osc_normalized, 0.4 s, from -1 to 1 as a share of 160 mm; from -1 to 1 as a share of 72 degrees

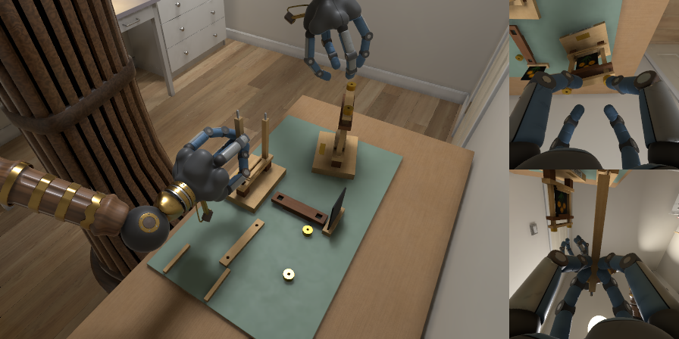R 446 -69 223, 17 98 -1, -77 14 62, 14, tips 0 -17 177, 16 5 177, 3 16 176, -15 -4 176. L 604 220 289, 37 -2 -93, -54 81 -23, 63, tips 0 41 179, 41 0 178, 0 -41 179, -41 -1 179. Base. Camera 714 -577 720, -29 64 -72, 92 40 -2

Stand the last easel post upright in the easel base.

[-0.007, 0.007, -0.100, -0.006, 0.017, -0.005, 1.00, 0.000, 0.000, 0.000, 0.000, 0.000, 0.000, 0.000, 0.000, 0.000, 0.000, 0.000, 0.000, 0.000, 0.000, 0.000, 0.000, 0.000, 0.000, 0.35, 0.000, 0.000, 0.000, 0.000, 0.000, 0.000, 0.000, 0.000, 0.000, 0.000, 0.000, 0.000, 0.000, 0.000, 0.000]
